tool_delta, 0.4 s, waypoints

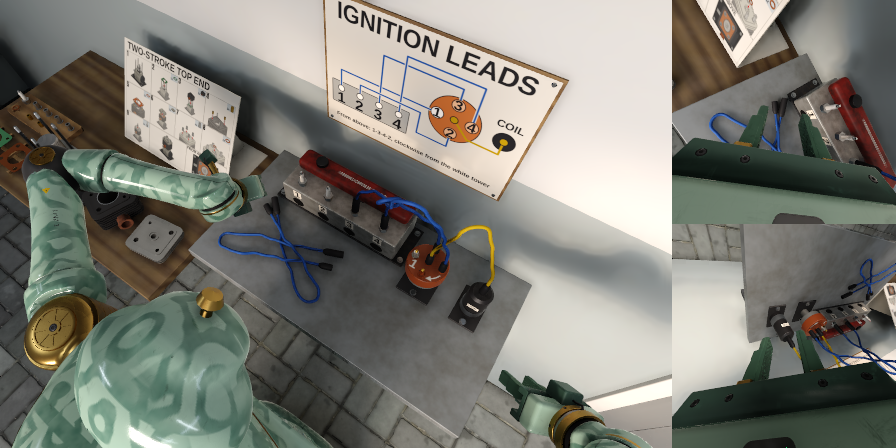R 296 739 126, -16 77 62, -94 -32 15, 35. L -207 784 549, 7 79 61, 95 -24 20, 44. Base. Camera 948, -1 86 51, 100 1 0

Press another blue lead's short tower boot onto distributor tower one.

R499500500500500500500 L470498590542507492500 B500500500
